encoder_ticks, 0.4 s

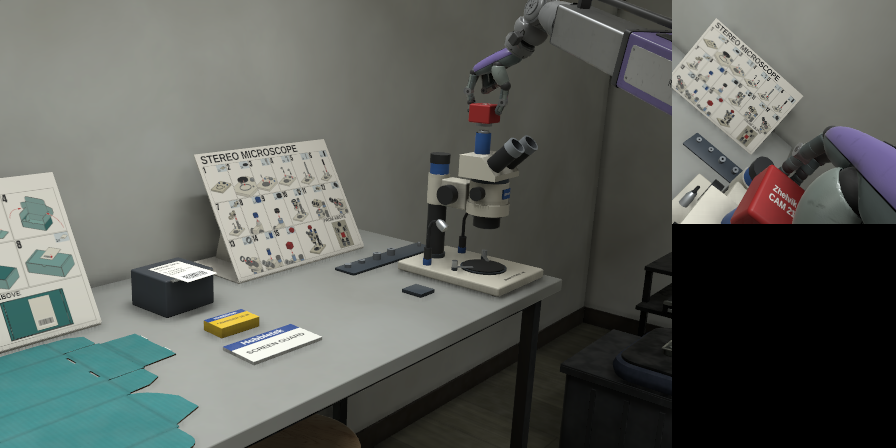R joints 42 104 207 21 -73 -34, 659 -449 385, 1 0 -100, 99 -15 1, 47, tips 15 15 122, 23 77 123, 6 77 122, -8 28 64, -17 31 57. Torso joints 700. Base. Camera 62 1126 530, 51 -83 -24, -85 -53 3
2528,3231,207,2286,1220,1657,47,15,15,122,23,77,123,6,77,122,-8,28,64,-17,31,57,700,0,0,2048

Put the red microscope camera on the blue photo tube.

2527,3229,205,2284,1224,1658,33,16,29,119,23,68,122,6,69,121,-8,28,63,-16,31,57,700,0,0,2048
